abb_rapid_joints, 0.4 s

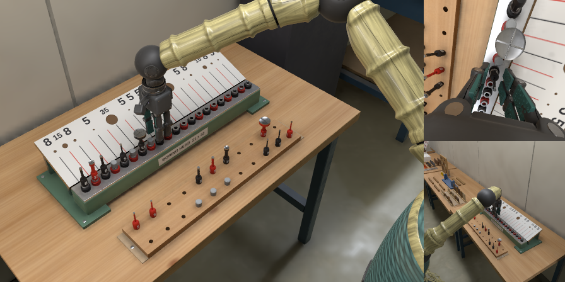R joints 126 22 39 83 -48 -65 -40, 860 -148 130, 0 1 -100, 97 -24 0, 30. Torso joints 520. Base. Camera 219 600 1043, 37 -61 -70, -85 -53 0
MoveAbsJ [126.4,21.7,39.4,83.1,-48.1,-65.3,-39.6], vmax, fine, tool0;
g_MoveTo 30.3;
Set_torso [520.1];
Set_base [0.0,0.0,0.0];

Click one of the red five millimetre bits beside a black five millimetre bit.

MoveAbsJ [130.7,21.0,42.0,81.3,-45.5,-71.6,-39.7], vmax, fine, tool0;
Set_torso [521.0];
